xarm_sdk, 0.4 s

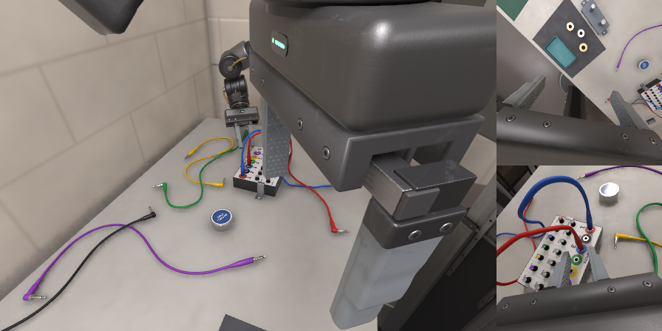R 349 -522 908, 2 74 -67, 100 -3 0, 29. L 450 84 1229, 0 0 -100, 0 -100 0, 110. Base. Camera 513 190 1358, -19 -78 -59, -97 24 -2
right.set_servo_cartesian([349.1, -521.9, 907.6, -179.8, -47.8, 88.0])
right.set_gripper_position(228)
left.set_servo_cartesian([449.9, 83.5, 1229.1, -180.0, 0.0, 0.1])
left.set_gripper_position(850)
base.move(0.0, 0.0, 0.0)

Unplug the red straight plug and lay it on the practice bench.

right.set_servo_cartesian([351.3, -500.0, 879.2, -179.5, -48.2, 87.8])
left.set_servo_cartesian([450.2, 83.4, 1228.9, -180.0, 0.0, 0.1])
